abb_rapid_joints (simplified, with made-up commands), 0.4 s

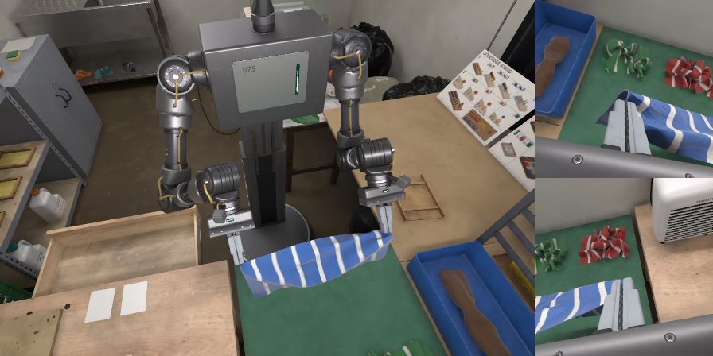R joints 25 17 -32 131 12 -104 24, 543 -190 1178, 72 0 -70, 0 -100 0, 2. L joints 15 4 -9 130 -7 -100 18, 544 219 1159, 71 0 -70, 0 -100 0, 2. Torso joints 943. Base. Camera 858 -161 1864, -62 11 -77, 22 97 -4
T_ROB_R: MoveAbsJ [24.8,17.5,-31.8,131.0,12.2,-104.3,23.7], v10, fine, tool0;
T_ROB_R: g_MoveTo 1.7;
T_ROB_L: MoveAbsJ [15.2,4.0,-9.2,130.5,-7.3,-100.0,17.5], v10, fine, tool0;
T_ROB_L: g_MoveTo 1.9;
Set_torso [943.0];
Set_base [0.0,0.0,0.0];

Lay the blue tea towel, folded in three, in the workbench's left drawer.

T_ROB_R: MoveAbsJ [24.9,17.5,-31.8,131.0,12.2,-104.3,23.9], v10, fine, tool0;
T_ROB_R: g_MoveTo 0.0;
T_ROB_L: MoveAbsJ [15.2,4.1,-9.2,130.5,-7.4,-100.0,17.6], v10, fine, tool0;
T_ROB_L: g_MoveTo 0.0;
